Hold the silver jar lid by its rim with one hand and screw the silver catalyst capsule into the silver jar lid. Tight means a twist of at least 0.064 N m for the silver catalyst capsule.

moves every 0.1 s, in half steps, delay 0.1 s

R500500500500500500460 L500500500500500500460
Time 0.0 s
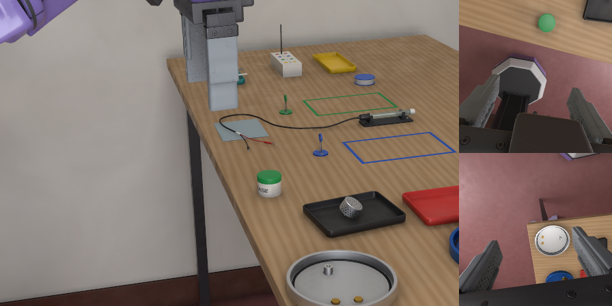C523 R496567438500600500473500596094e433545394 L494590528500600500527500404094e427513575

R506512508500500500460 L499506512496496502460
R517532520500500500460 L500514530491490505460
R529554534500500500460 L502524551484482508468
R540570547500498500468 L503530566481478510500
R547580554 L503534575478476514500
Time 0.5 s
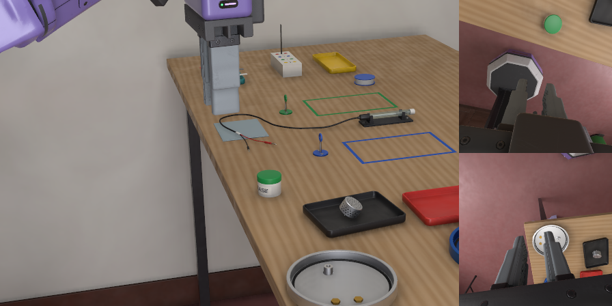C523 R499571441500600500473500596025e435545395 L494592533498600495532496405024e428513579

R550588555 L503534575478474514500
R550590555 L502534576478474514500
R550592555502498499500 L503534573477474512500
R547586554e550508535 L503532571479476511500e500532572
R542576550501498497500e551536532 L502528564481478512500
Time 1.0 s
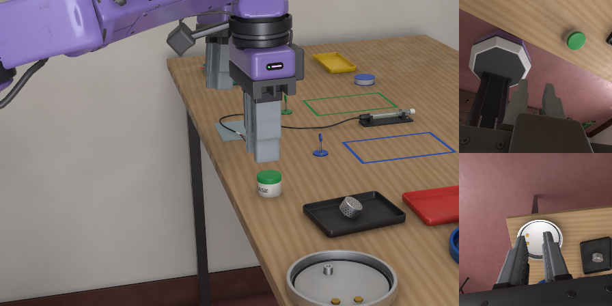C523 R511593454499600500472500596022e444543401 L494601551491596475552483416022e428517596

R540570547e550562530 L503526562483480511500
R542576546e549578533 L504526563481478512500
R546584548502498499500e548582540 L504530568479476511500e497524538
R548588552e546580548 L504532572477474512500e492544558
R549586553e541574553 L505532574479474511500
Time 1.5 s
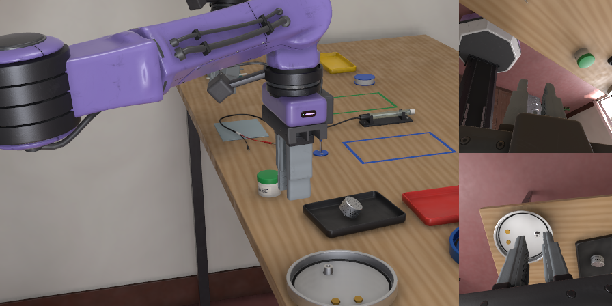C523 R520610465499600500471500596022e456555410 L495607566488590459568477430022e427525609

R543578547e537560553 L505530570480476513500
R536566542e530544548 L505524561482480509500
R525542525 L502516538488488507500
R513520511501498497500 L499508516495494503500
R503504501
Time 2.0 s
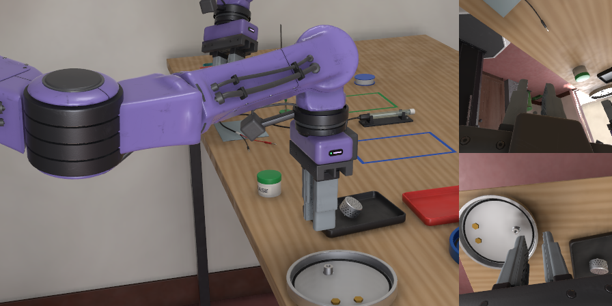C523 R528624474499600500471500596022e464567421 L496613578489583445579474445022e425534619

hold
hold
R500520500e499518503
R500542500500502500500e496534505
R500558500e494542506
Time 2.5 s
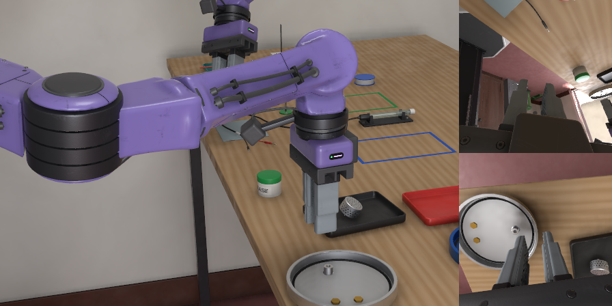C523 R528627474500600500470500595022e464568421 L496613579489583445579474445022e426535619

R502554499e495538507
R500544500e497530506
R500534500e496522505 L500498500
R500520500e496514502
hold
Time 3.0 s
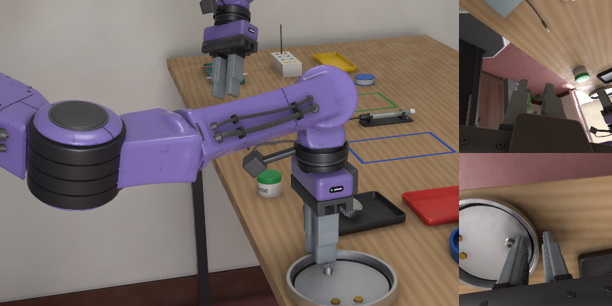C523 R529637474500600500471500596022e463576422 L496613579489583445579474445022e425535619

hold
hold
R498500501500500500478
hold
hold
R500500500
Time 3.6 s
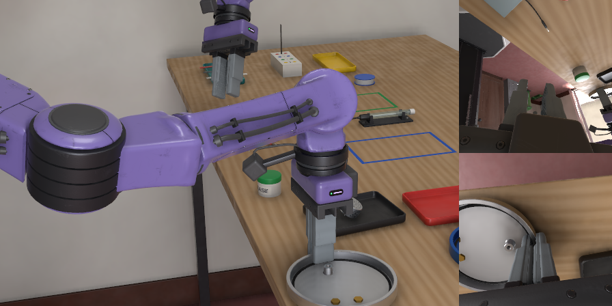C523 R529638474500600500471500596005e463577423 L496613579489583445579474445022e425535619

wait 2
R500490500
R500476500
R500452500
R499434503499498498500
R494426514499488498500
R490432528497476499500
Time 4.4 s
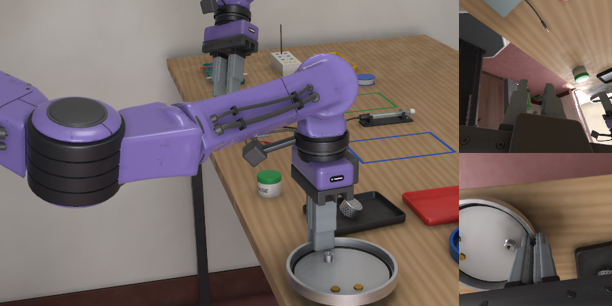C523 R529631474500600501471499596006e463574422 L496613578489583445579474445022e426535619

R485454540498464501500
R482476548498460501500
R480492551500458500500
R481496553499456498500
R480498551499456498500
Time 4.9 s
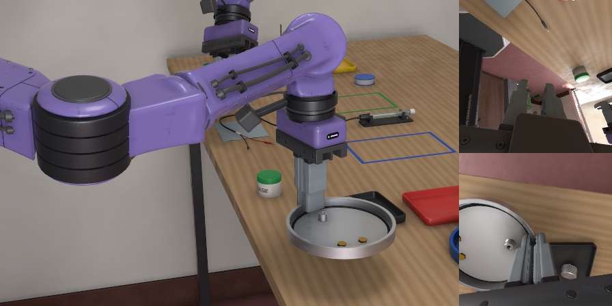C523 R526622483500600500447500585006e465570424 L496613579489583445579474445022e425535619

R481498551497456499500
R480498551498458501500
R480498551500458500500
R481498553500458500500
R481498551499456498500
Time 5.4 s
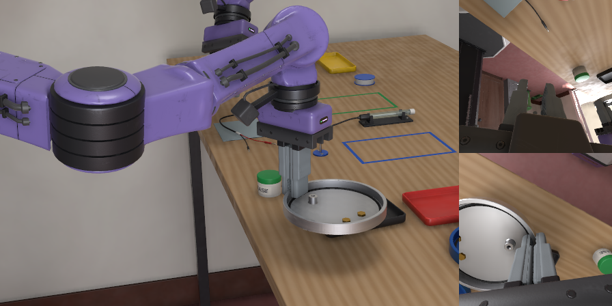C523 R521622494500600500422500562006e468569429 L496613579489583445579474445022e425535619

R481498551499456498500
R481498551499456498500
R480498551499458498500
R481496553500458500500
R480498551500458500500
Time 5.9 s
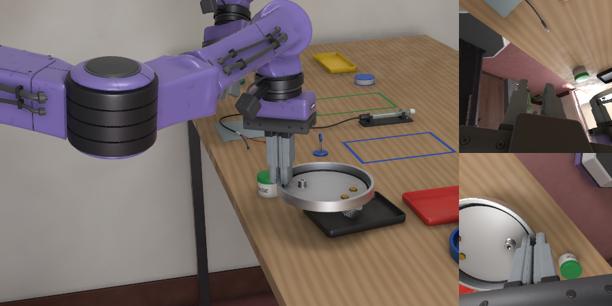C523 R517622506500600500405500532006e471568436 L496613579489583445579474445022e425535619

R481498551500456500500
R481498551499456498500
R481498551499456498500
R480498551501458497500
R481498553502458499500
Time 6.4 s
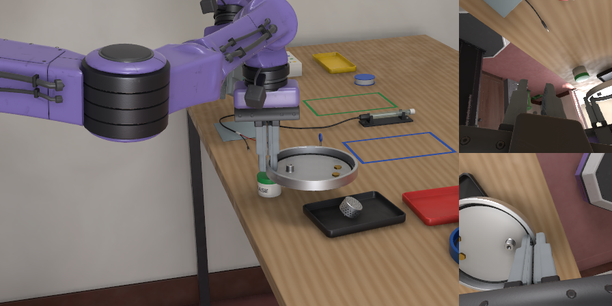C523 R512622517500600499400500498006e473567444 L496613579489583445579474445022e425535619

R481498551502458499500
R481498551499456498500
R481496551499456498500
R481496553499456498500
R481498553502458499500
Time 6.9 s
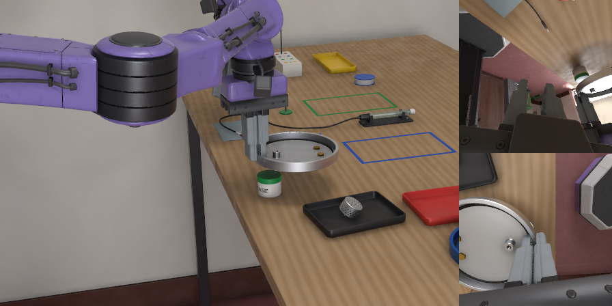C523 R508622529500600499406500465006e475565452 L496613579489583445579474445022e425535619

R482498552502458499500e501506540
R481502551502458499500e500504538
R481508549499458498500
R484532542501464497500
R487556532502474499500
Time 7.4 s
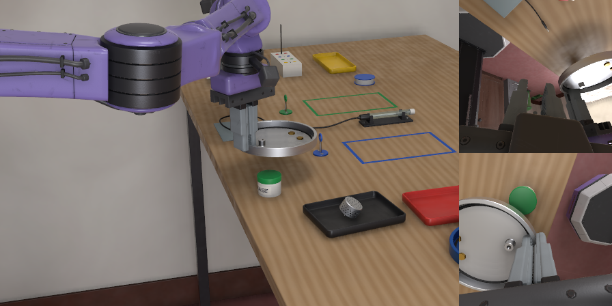C523 R504623541500600499423500436006e475565462 L496613579489583445579474445022e425535619

R493570517502486499500
R498566505
R500548500
R500530500
R500514500
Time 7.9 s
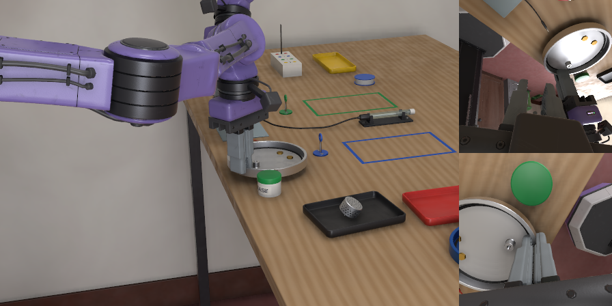C523 R502636545500600499432500427006e474571467 L496613579489583445579474445022e425535619

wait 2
R499500498
hold
R499498498500498500523
R499476498 L500504496
R501450497 L503508492
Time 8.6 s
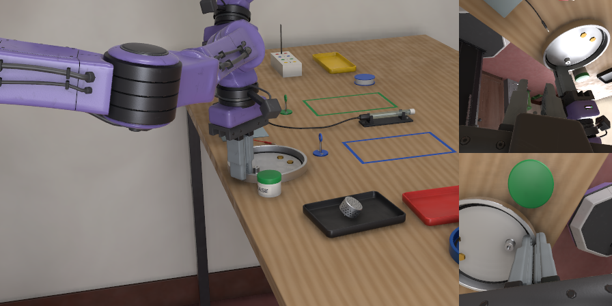C523 R502638545501600500432501427018e474572466 L496613579489583445579474445022e425535619

R514428488500494500500 L503512489
R527424474501484502500 L503514489
R546440455503474501500 L504516486
R560464439504464500500 L504516486
R571486429504460500500 L505518484
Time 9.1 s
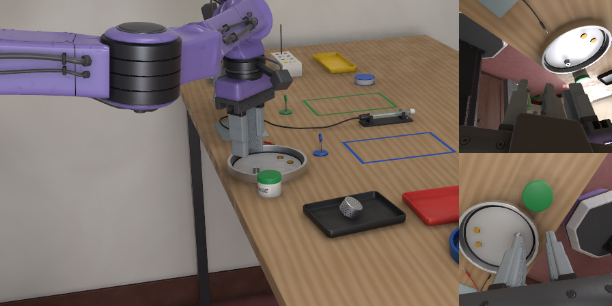C523 R507624541500600501438501421029e475565462 L497616577489583445579474445022e427536618

R573496425504458500500 L505518484
R572498426504458498500 L504520482
R572496426504458498500 L505520484
R572496426504460498500 L505518484
R573496428504460500500 L505516484
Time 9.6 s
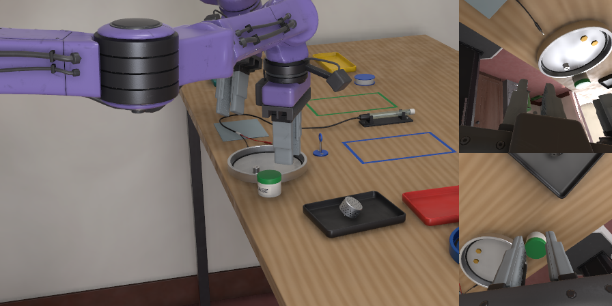C523 R521623526500600504464504407029e475562453 L498619573489583445579474445022e429538616

R571498429504460500500 L503516485
R571498429504460498500 L504516486
R563496435504462498500 L503514489
R552496445504468498500 L504512491
R534498466504480498500
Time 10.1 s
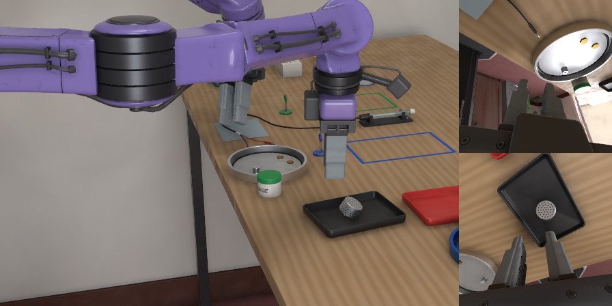C523 R539622509498600508497508400029e475560451 L499623570489583445579474445022e431541614

R517500484
L499500498
hold
hold
R502522499506500499516 L498518492
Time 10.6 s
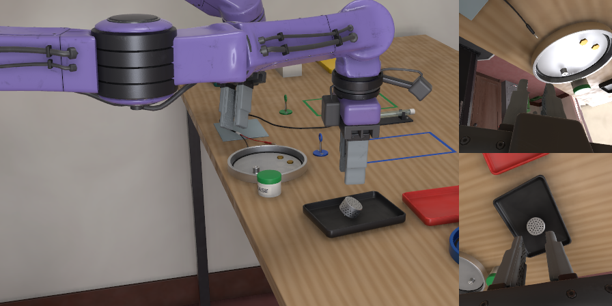C523 R543622504498600509506509401029e475560452 L499625569489583445579474445022e432541613

R504544500514500497500 L496536484
R503560501514500497500 L494548480
R504556503510500497500 L498544483
R501546506 L499538489502500499500
R500534509 L497530495
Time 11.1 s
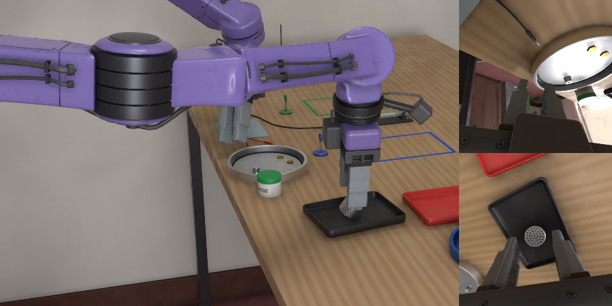C523 R544630504500599516506516401045e474566450 L499631566489583445579474445022e433545612

R498520505502500499500 L497518499
hold
hold
L500500500
R500500500
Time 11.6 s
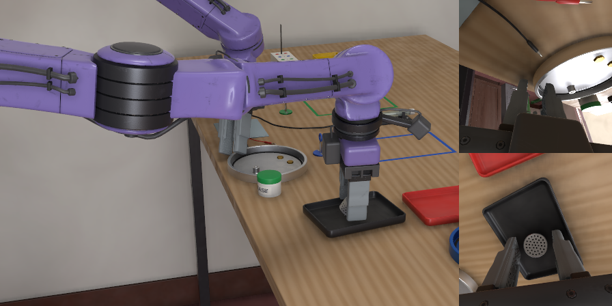C523 R544635505500599517506517402045e474568450 L498635565489583445579474445022e434547611

hold
R500500500500500500497 L500500500500500500497
hold
R500500500500500500497 L499502498500500500497
hold
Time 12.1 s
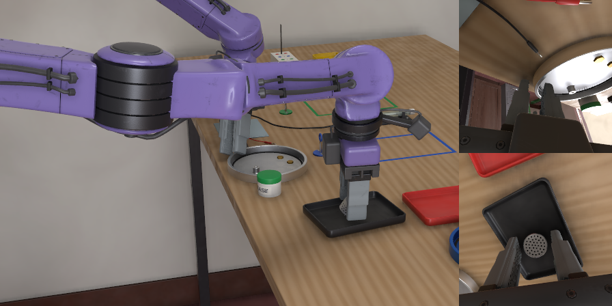C523 R544635505500599517506517402042e474568450 L498636565489583445579474445019e434547611

R498500501500500500497 L500502500500500500497
hold
R500500500500500500497 L500500500500500500497
hold
R500500500500500500497 L500500500500500500497
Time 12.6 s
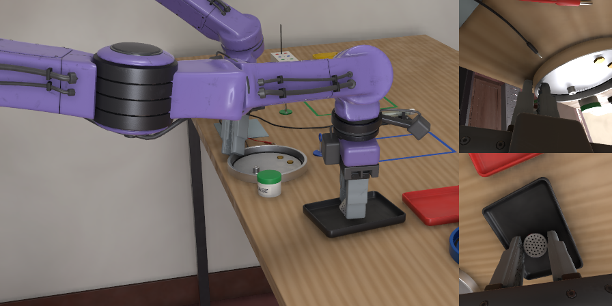C523 R544635505500599517506517402033e474568450 L499636565489583445579474445010e434547611

hold
R500500500500500500497
R500500500
hold
hold
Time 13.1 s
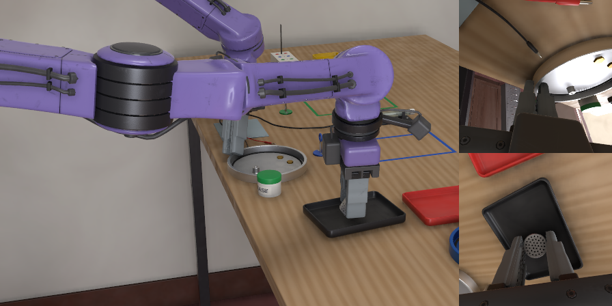C523 R544635505500598517506517402029e474568451 L499636565489583446579474445007e434547611

R498472501500500500490
R496446505499496498490
R484436522503486492490
R469448544503474485500e494486467
R456468557506466481500
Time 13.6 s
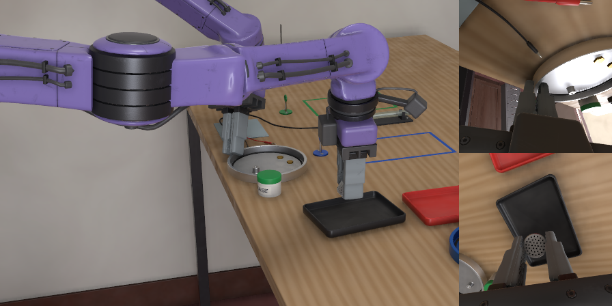C523 R542627508502598518512517402028e474565448 L499636565489583446579474445007e434547611

R452484564505464479500
R450494565507462478500
R451496566506462477500
R450496567507462478500
R450494567507462478500
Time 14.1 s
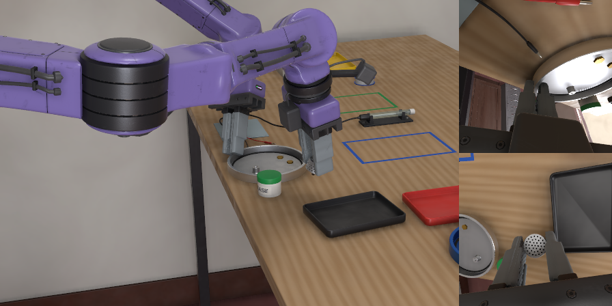C523 R531623522513596524542516411028e473565442 L499636565489583446579474445007e434547611

R450496567507462478500
R450494567506460477500
R450496567506460477500
R449494566506462477500
R449496566507462478500
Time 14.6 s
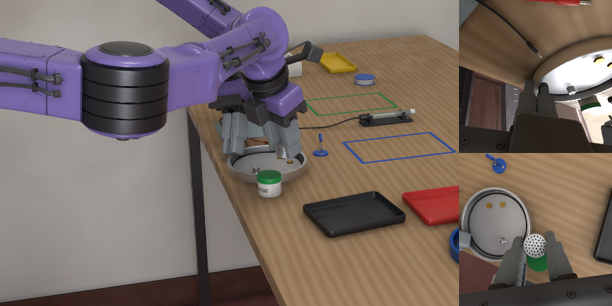C523 R521622535521592532567511426028e473566442 L499636565489583445579474445007e434547611

R449498566507462478500e502512512
R453510561506466481500e501520515
R461526550505472484500
R476536531503482489500
R490538515
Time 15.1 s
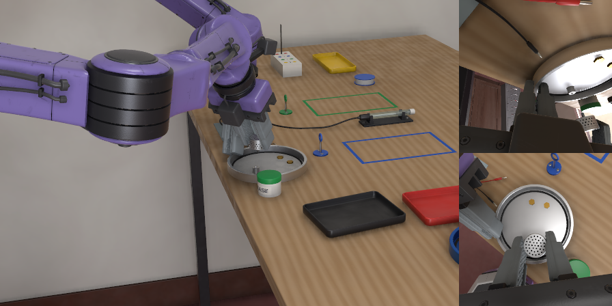C523 R510625550525587543586501449028e473569445 L499636565489583445579474445007e434547611

R497526504
R500514500
hold
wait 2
R502506499498500501500
R502514499496500502500
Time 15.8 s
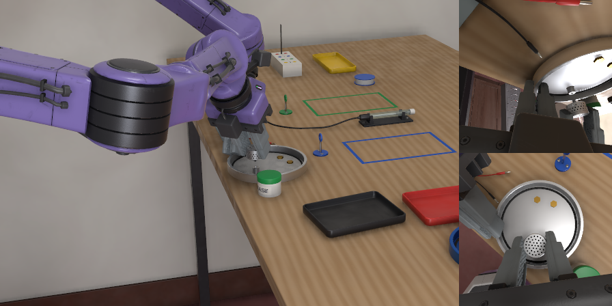C523 R509629551525586544587500451028e473572446 L499636565489583445579474445007e434547611

R502516499
R500512500
R500508500
R500508500500504500500
R500506500500518500500
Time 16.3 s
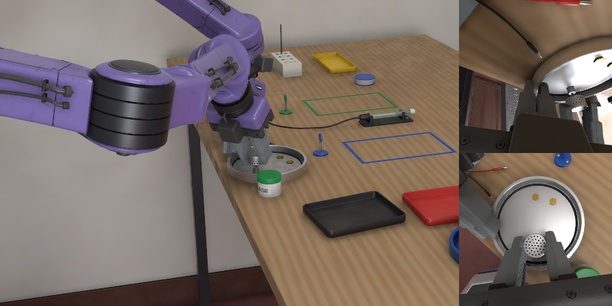C523 R509632551524587543587500451028e473572447 L499636565489583445579474445007e434547611

R502502499500532500500
R502502499500542500500
R502502499500546500500
R502502499500546500500
R502502499500546500500
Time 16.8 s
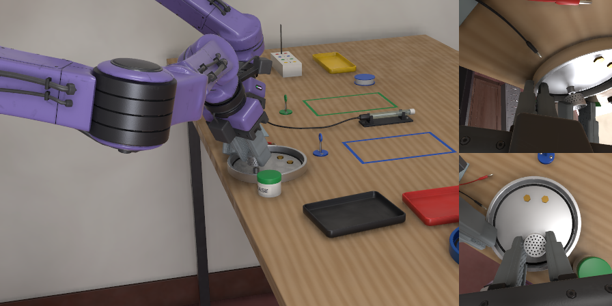C523 R509632551534587536574500432028e473572450 L499636565489583445579474445007e434547611

R502502499500548500500
R502502499500548500500
R502502499500548500500e501506536
R502502499500546500500
R502502499500546500500
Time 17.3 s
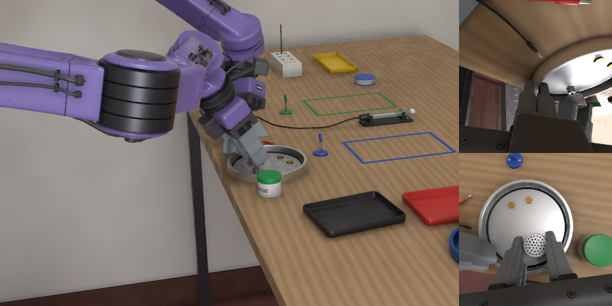C523 R509632551544587522544500410028e474572456 L499636565489583445579474445007e434547611

R502502499500544500500
R502502499500530500500
hold
R502502499500504500500
hold
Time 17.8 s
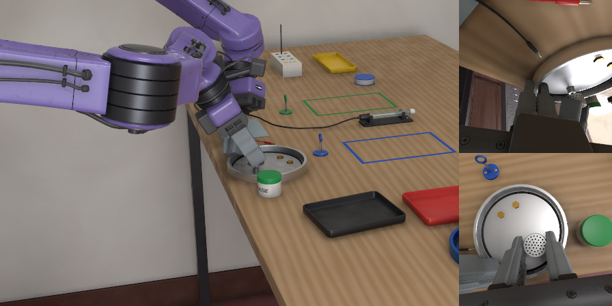C523 R509632550549587509518500402028e474572463 L499636565489583445579474445007e434547611

hold
R502500499
R502496499
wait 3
R499498498498500513512 L498500501
R499498498494500528500
R498500501493500538500
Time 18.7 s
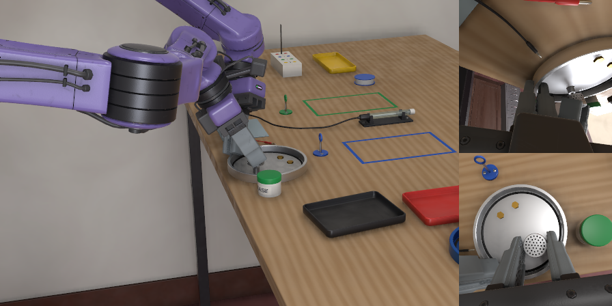C523 R509632550548587509518500402031e474571463 L499636565489583445579474445007e434547611

R498502501492500540500
R498502501493500542500
R496502500495500541500
R497500499495500541500
R497500499493494538500
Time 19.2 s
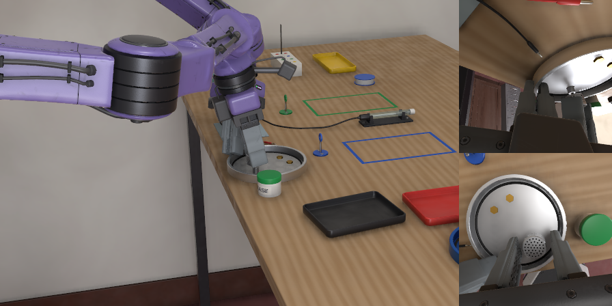C523 R509632550518598503518499402040e474570469 L498636565489583446579474445007e434547611

R498498501493462526500
R499498503496428514500
R500500500499404503500
R500500500500396500500
R500500500502396499500
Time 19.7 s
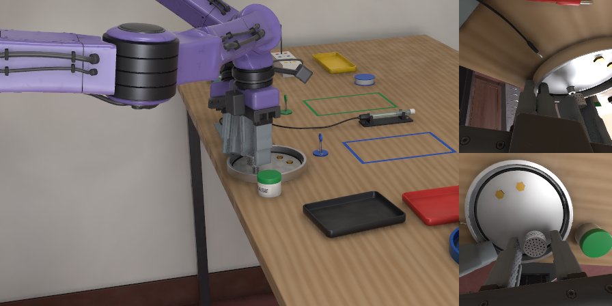C523 R509632550500600499551500414040e473568475 L498636565489583446579474445007e434547611

R500500500500402500500
R500500500500432500500
R500498500500466500500
hold
hold
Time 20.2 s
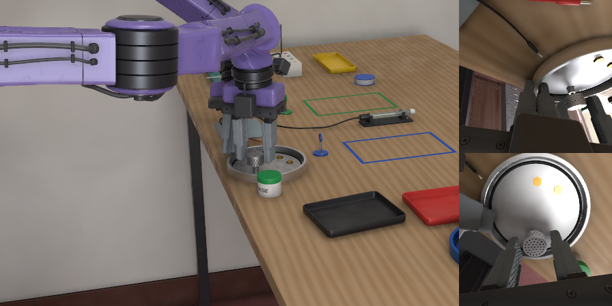C523 R509632550500600500592500460040e473565475 L498636565489583446579474445007e434547611

hold
R500502500500500500488
R498502501501508502500
R498502501500546500500
R500502500500590500497
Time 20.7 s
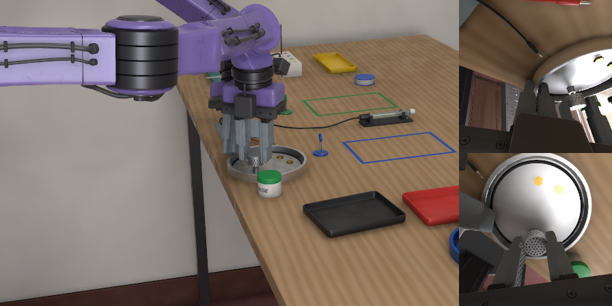C523 R509632550500600500591500458030e473565475 L498636565489583446579474445007e434547611

R500502500500622500500e497520495
R500502500500632500500
R500502500500634500496
R500502500500634500508
R500502500500636500500
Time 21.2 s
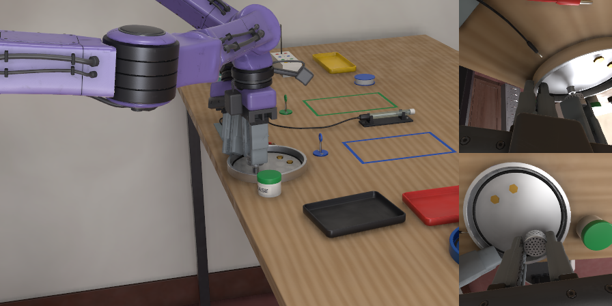C523 R509632550500600500520500402029e473569475 L498636565489583446579474445007e434547611

R500502500500636500500e496526500
R499502498498634501500
R499502498498634501500
R499502498500634500500
R500502500500634500500
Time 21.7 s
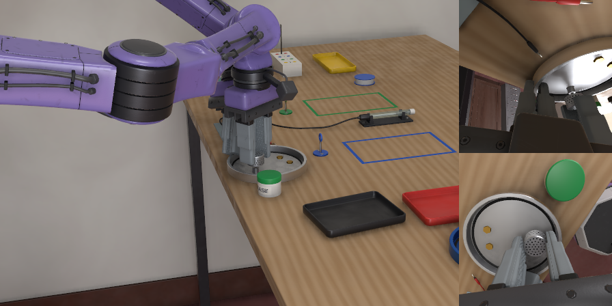C523 R509632550500600500425500433029e472573475 L498636565489583445579474445007e434547611

R500502500500634500500
R500502500500634500500
R500502500500634500500
R500502500501626502500
R500502500501588502500
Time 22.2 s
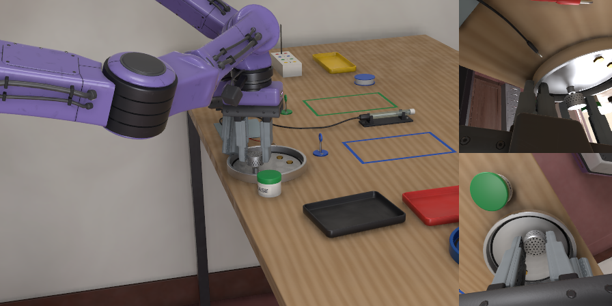C523 R508633550500600500405500531029e471578475 L498636565489583446579474445007e434547611

hold
R500502500500512500500
hold
hold
R500502500500454500510
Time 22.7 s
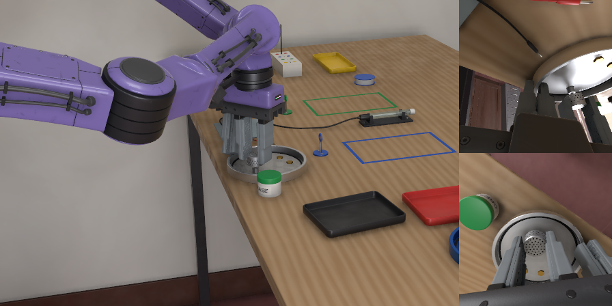C523 R508633550500600500418500557029e470580476 L498636565489583445579474445007e434547611

R500502500500406500508e504490498
R500500500500374500500
R500498500500366500500
R500498500500366500500
R500498500500366500500
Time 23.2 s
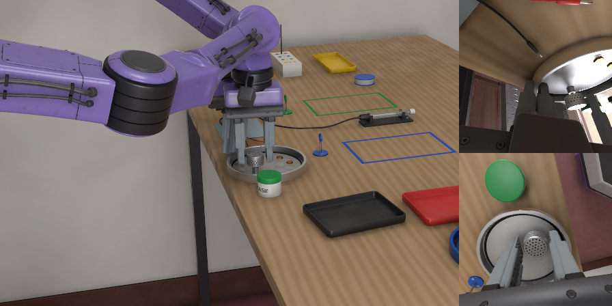C523 R508633550500600500401500484037e471577475 L498636565489583446579474445007e434547611

R500500500500366500500
R500500500500366500500
R500500500500368500500
R500500500501368502500
R500498500501366502500
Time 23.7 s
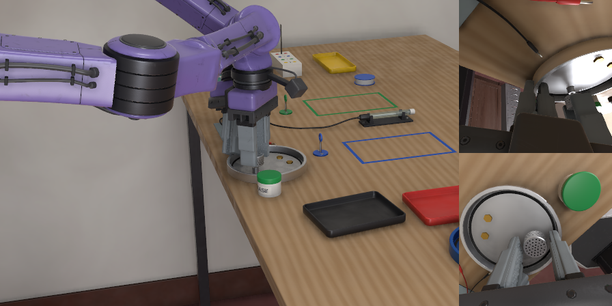C523 R508633550500600500464500407037e472572475 L498636565489583446579474445007e434547611

R500500500501366502500
R500500500502366499500e503488496
R500500500502368499500
R500498500502366499500
R500498500500374500500
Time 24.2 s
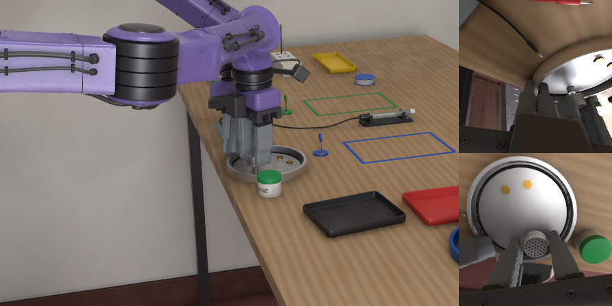C523 R509633550500600500562500422037e473568475 L498636565489583446579474445007e434547611

R500500500500412500500
hold
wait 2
R500500500500500500500
hold
R500500500500508500491
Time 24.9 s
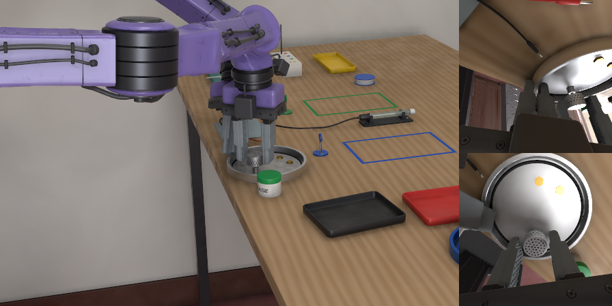C523 R509633550500600500592500461037e473565475 L498636565489583446579474445007e434547611

R500500500500546500500
R500500500500590500500
R500500500500622500497
R500500500500632500500e497522499
R500500500500634500496
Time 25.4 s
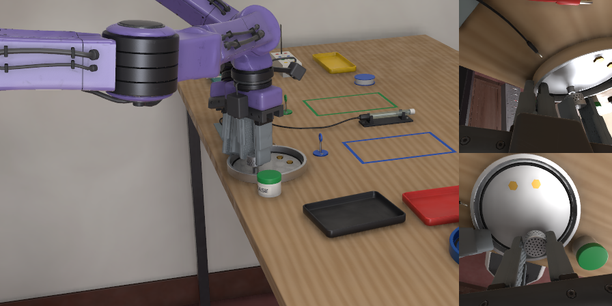C523 R508633550500600500558500418029e473567475 L498636565489583446579474445007e434547611

R500500500500634500508
R500500500500634500500
R500500500500634500500
R500500500500634500500
R500500500500632500500
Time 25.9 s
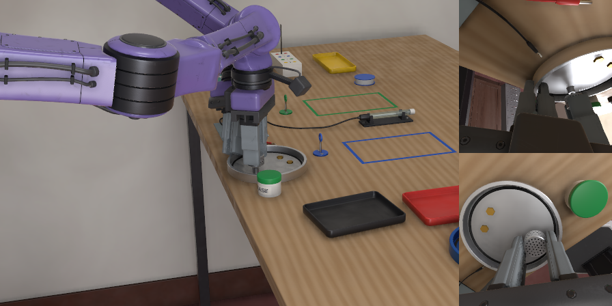C523 R508633550500600500468500405029e473571475 L499636565489583446579474445007e434547611

R500500500500632500500
R500500500500634500500e493526504
R500500500500634500500
R499500498501634502500
R499500498501634502500
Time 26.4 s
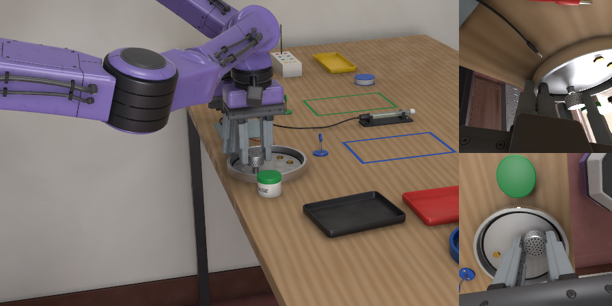C523 R509633550500600500401500490029e471576475 L498636565489583446579474445007e434547611

R499500498500626500500
R500500500498588501500
hold
R500500500500512500500
hold
